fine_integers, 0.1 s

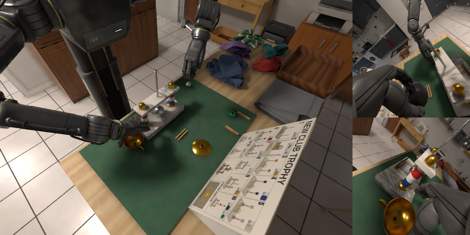R 437 -175 92, 0 0 -100, 0 100 0, 81, tips 13 -21 98, 18 99 98, 3 100 100, -11 100 96, -24 97 79. L 479 105 271, 1 0 -100, -35 94 0, 45, tips 13 -9 104, 20 -67 105, 5 -66 105, -8 -35 47, -18 -35 43. Base. Camera 777 -321 657, -39 47 -79, 74 67 3
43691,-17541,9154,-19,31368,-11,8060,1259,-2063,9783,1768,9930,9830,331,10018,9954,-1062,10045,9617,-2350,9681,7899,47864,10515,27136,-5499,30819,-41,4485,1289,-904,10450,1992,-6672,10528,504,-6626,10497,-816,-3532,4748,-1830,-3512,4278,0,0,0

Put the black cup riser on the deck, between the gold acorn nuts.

43689,-17548,9172,-18,31363,-5,8060,1269,-2010,9754,1762,9925,9834,320,9943,9921,-1069,10041,9622,-2324,9759,7830,44378,5587,31283,-4839,31021,-93,3029,1367,-2499,10260,1908,-5828,10427,505,-5795,10317,-829,-3461,4722,-1782,-3436,4336,-6,9,1
